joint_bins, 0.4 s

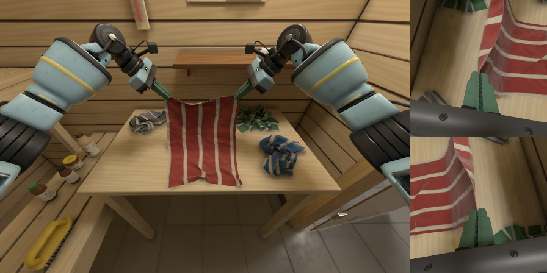R joints 118 22 -57 56 -89 86 -61, 698 -125 1035, 21 55 -81, 97 0 25, 2. L joints 118 24 -57 57 -88 86 -63, 698 144 1037, 22 -55 -81, -97 0 -26, 2. Torso joints 356. Base. Head 0 42. Camera 215 0 1263, 74 0 -67, 0 -100 0

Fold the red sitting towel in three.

113 133 126 139 118 105 119 1 113 133 126 139 118 104 121 0 128 128 128 128 128 128
